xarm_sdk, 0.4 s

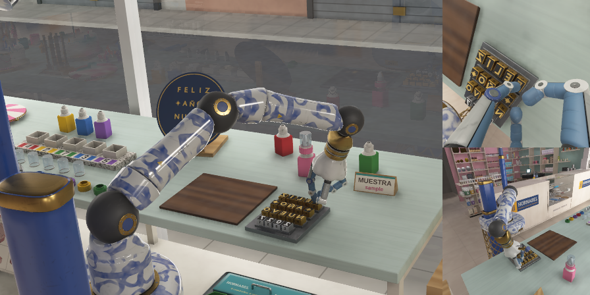R 545 -293 47, 9 38 -92, -17 -91 -39, 10, tips 0 0 146, 16 10 108, -17 10 109. Base. Camera -1085 -830 938, 83 40 -39, 41 -91 -9
arm.set_servo_cartesian([544.6, -292.6, 47.2, -157.3, -0.7, -11.2])
arm.set_gripper_position(58)
arm.move_thumb(0.0, -0.4, 145.8)
arm.move_index(16.2, 9.5, 108.2)
arm.move_middle(-16.8, 9.6, 108.7)
base.move(0.0, 0.0, 0.0)

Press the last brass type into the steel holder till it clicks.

arm.set_servo_cartesian([545.4, -286.5, 118.2, -158.4, -0.4, -9.3])
arm.set_gripper_position(61)
arm.move_thumb(0.0, 0.2, 146.5)
arm.move_index(16.3, 9.6, 108.1)
arm.move_middle(-16.9, 9.4, 108.8)
base.move(0.0, -0.1, 0.0)
